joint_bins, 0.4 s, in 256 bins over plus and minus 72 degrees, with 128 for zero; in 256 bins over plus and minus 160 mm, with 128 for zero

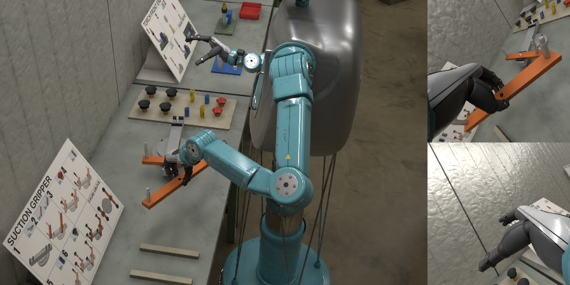R joints -29 23 0 114 64 23 25, 403 -314 1100, 88 46 -9, 46 -81 38, 96, tips 15 -12 123, 21 106 124, 4 106 125. L joints -20 57 -1 130 48 -55 3, 324 291 1015, 0 0 -100, -86 52 0, 25, tips 15 -26 124, 24 -66 125, 7 -66 125. Torso joints 482. Base. Camera 20 1511 2167, 13 -77 -63, -99 -17 1

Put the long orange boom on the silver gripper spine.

128 128 128 128 128 128 128 255 128 128 128 128 128 128 128 128 128 168 110 93 126 121 107 125 27 128 128 128 128 128 128 128 128 128 128 128 128 128
